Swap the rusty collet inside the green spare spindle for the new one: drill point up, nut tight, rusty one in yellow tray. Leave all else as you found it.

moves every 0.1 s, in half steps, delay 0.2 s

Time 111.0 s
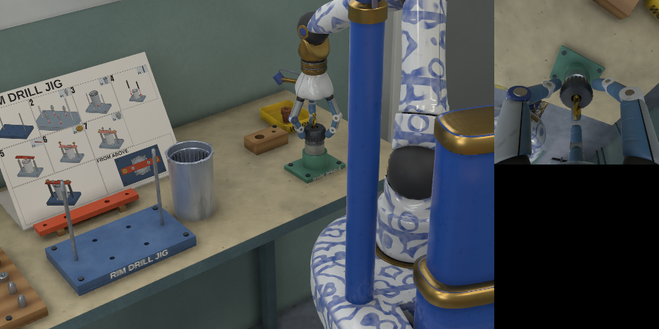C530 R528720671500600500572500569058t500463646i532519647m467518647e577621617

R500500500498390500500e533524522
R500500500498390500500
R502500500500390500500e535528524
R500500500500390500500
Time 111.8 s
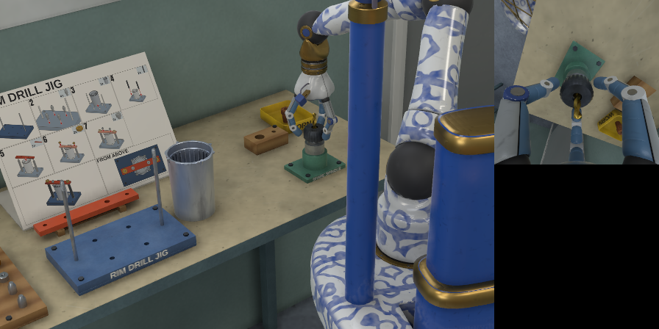C530 R528720672500600500426500568061t500462646i533519647m467519647e591632626

R498500500498390500500e526540525
R500500500498392500500
R500502500500392500500
R500500500500390500500e520540524
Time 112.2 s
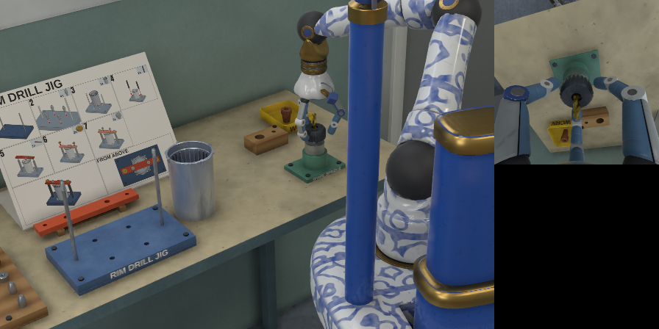C530 R528720672500600500400500493061t500462646i533519647m467519647e597640631

R500500500500390500500
R500500500500390500500
R500500498500390500500e511540520
R500500500498392500500
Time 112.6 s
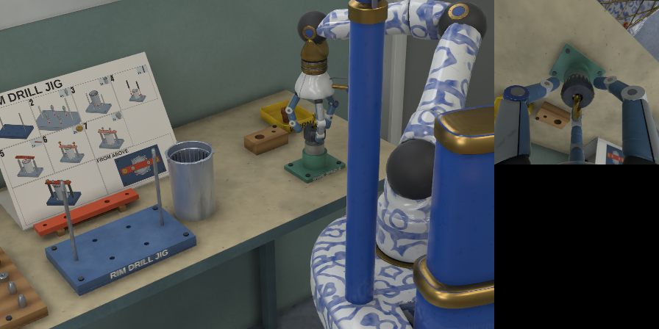C530 R528720672500600500438500422061t500462646i533519647m467519647e601648635

R500500500498392500500
R498500500500392500500t500502500i497499500m503498500e505536517
R500500500500400500500t500505500i495497500m505497500
R500500500500418500500
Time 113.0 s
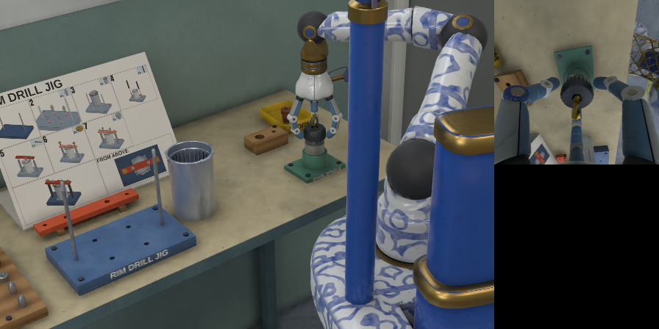C530 R528720672500600500514500401060t500462646i533519647m467519647e603656639

R500500500500452500500t500505500i495497500m505497500
Rt500505500i495497500m505497500
R500500500500498500500t500505500i499500499m501500499
Rt500501500i498499499m503499499
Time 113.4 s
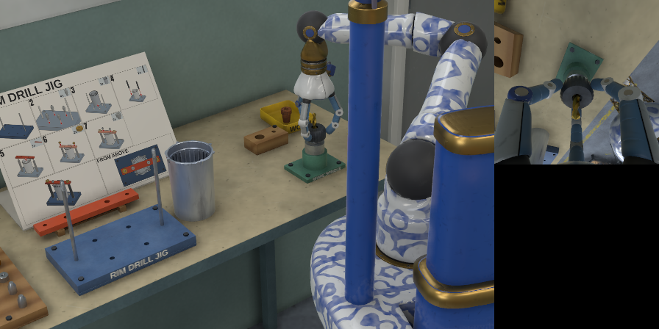C530 R528720672500600500551500414049t500468647i528516647m471516647e603659641

Rt500509497i487492495m514493495
Rt500517493i476486489m525486489
Rt500524489i469482483m532482483
R500500500t500523490
hold
Rm531484484
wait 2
R500500500500506500500
R500500500500518500500e500500500
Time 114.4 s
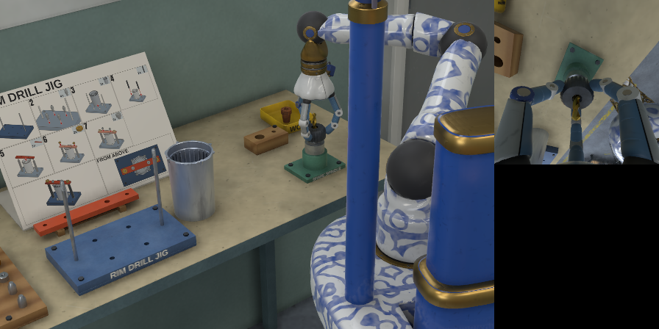C530 R528720672500600500551500414045t500470646i527515646m472515646e603659641

R500500500500546500500i469485485
R500500500502576500500e497480491
R502500500502600498500
R502500500500612498500i468486484m530482484e492464485
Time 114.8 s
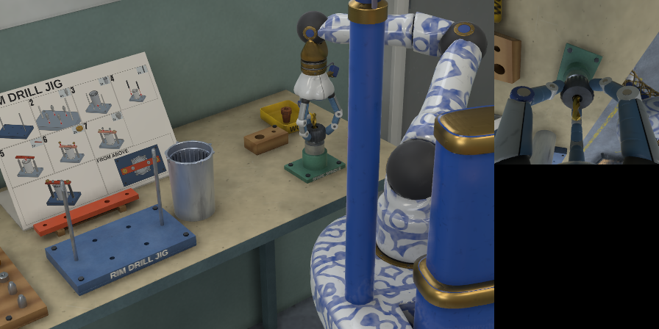C530 R528721672500600500528500404045t500471646i527514646m473516646e603657640

R502500500500616500500
R502500500502620500500e491462480
R500500500502620498500
R500500500500620500500e483460479
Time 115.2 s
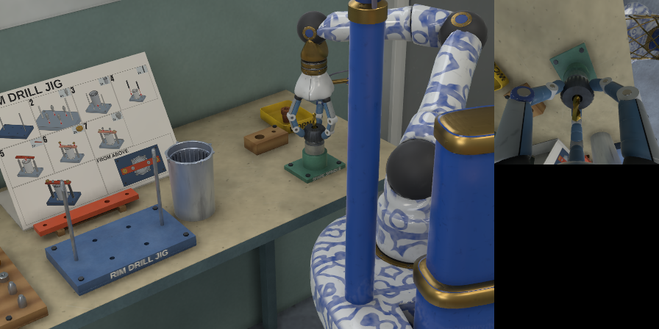C530 R528721672500600500448500414045t500471646i527515646m473516646e601649636

R500500500500618500500
R500500500500618498500e479460478
R500500500502618498500
R500500500502620498500e474460475
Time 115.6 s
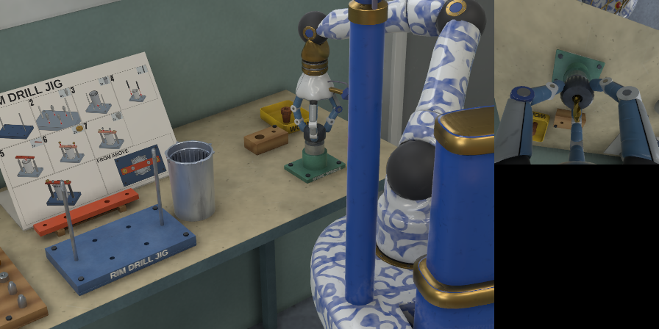C530 R528721671500600500401499486045t500471646i527515646m473516646e597640631

R500500500500620500500
R500500502500618500500i468487484
R500500500500618498500e465464476
R500500500500618498500
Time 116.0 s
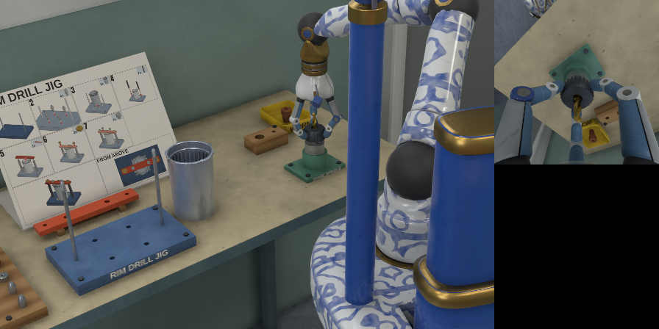C530 R528721671499600500427500569045t500471646i527515646m473516646e590631626

R500500502500620500500e465470478
R500500502500618500500
R500500502500606498500e469480481
R500500500500590498500
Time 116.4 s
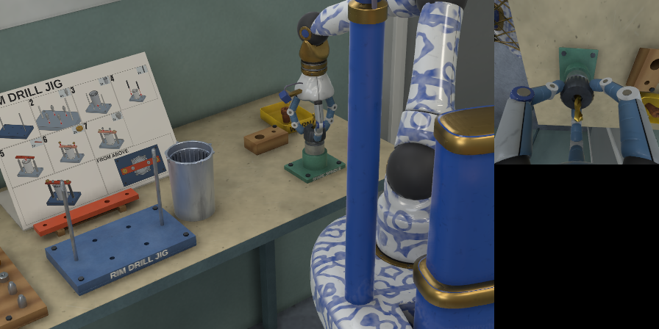C530 R528721671500600500507500600045t500471646i527515646m473515646e583624621

R502500500500568500500
R502500500500548500500
R500500500500538500500
R500500502500538500500i467489484m528481484
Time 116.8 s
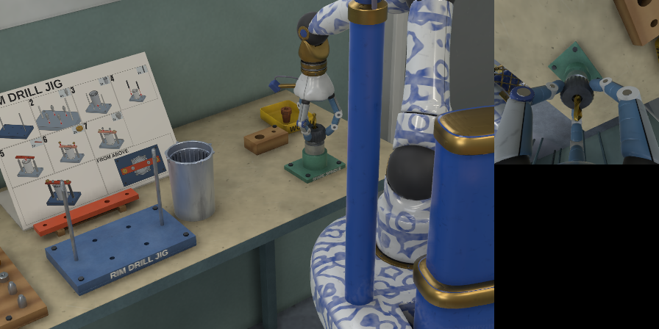C530 R528721671500600500563500578045t500471646i527514646m474516646e578622618

R500500502500546500500e492496499
R500500502500554500500
R500500502500554500500i465492484m526478484
R500500502500550500500i464494484m525476484
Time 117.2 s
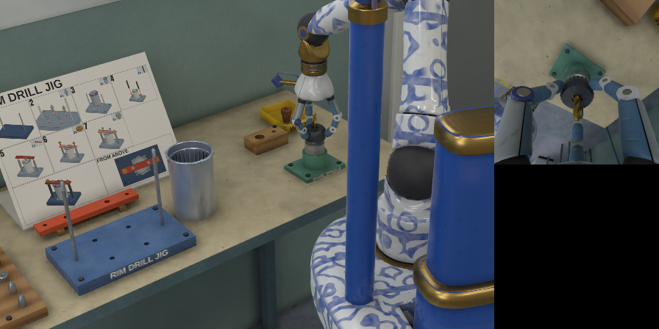C530 R528721671500600500584500555044t500471646i528512646m476519646e576621617

R502500502500546500500i463496484m523473484
R502498500500540500500i463498484m523471484
R502498500500530500500i463499484m522469483
R500500500500520500500i463500484m521468483
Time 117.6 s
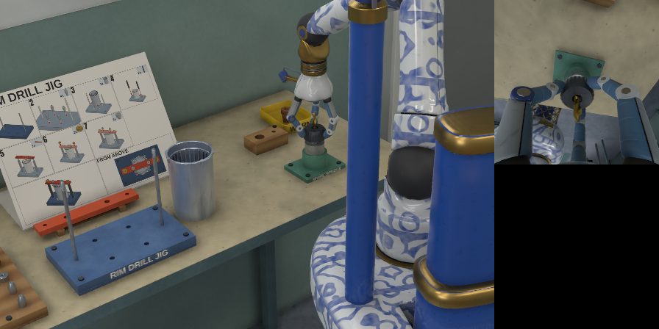C530 R528721671500600500597500524044t500471645i529509646m477522646e573619615

R500500500500512500500i462501484m521467483
Rt501521491i462502484m519466483
hold
Rt501521491i462503484m519465483
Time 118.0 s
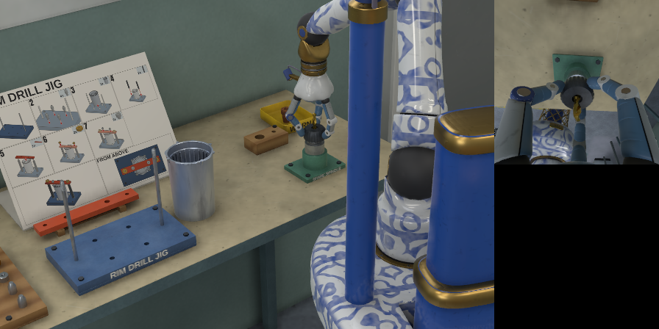C530 R528721671500600500599500515044t500471645i528510646m477521646e573619615

Rt501516494i470501489m517473488
Rt500506499i491498498m507492498
Rt500499500i501498500m500501500
Rt500499500i501499500m499501500
Rt500499500i501501500m498500500
Rt500499500i501502500m497500500
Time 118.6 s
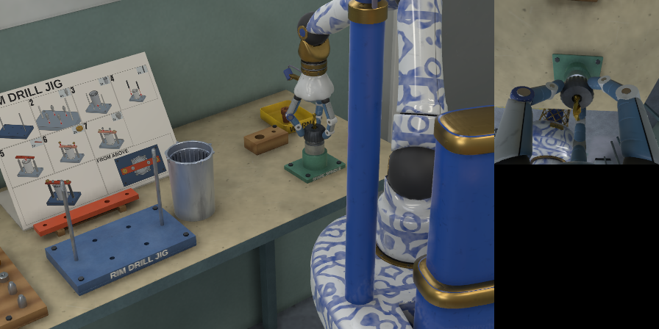C530 R528721671500600500599500514047t500469646i530510646m477523646e573619615

R500496500t500495500i504505500m493501500
R502476500t500486500i509510500m487502500
R502450500t500482500i512512500m484503500e505490481
R500428498t500486500i510510500m486502500e505486472
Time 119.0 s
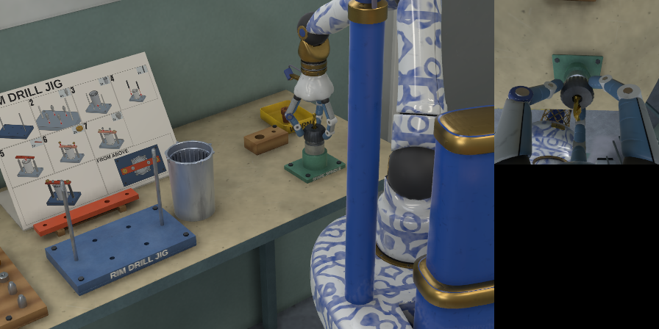C530 R528720671500600500599500512054t500466646i532513646m472524646e572618614

R501412496502498500500
R507406481512486504500
R514410462521474508500m498500500
R519422448529470509500
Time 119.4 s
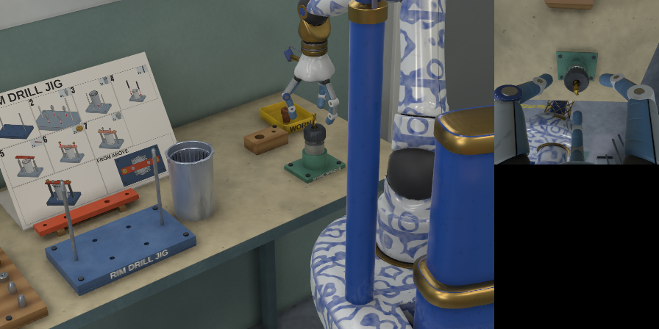C530 R528704671499600502599501514083t500450646i543524646m458526647e572613602

R519436448531472507500
R512454464524476502500
R507468481514482500500
R505482493506490501500
